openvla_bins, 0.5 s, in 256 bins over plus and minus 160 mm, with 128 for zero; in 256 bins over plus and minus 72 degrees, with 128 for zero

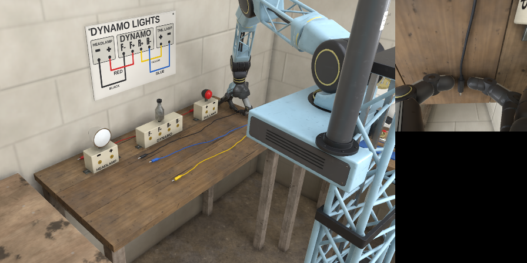R 214 -102 1874, 5 82 57, -67 -39 63, 21, tips 0 -23 157, 30 125 157, 0 21 160, -30 125 157. Base. Camera 1692, 3 -87 -50

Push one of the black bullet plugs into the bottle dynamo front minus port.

129 129 128 128 128 128 17 128 133 128 128 128 128 128 122 128 128 128 128 128 128 128
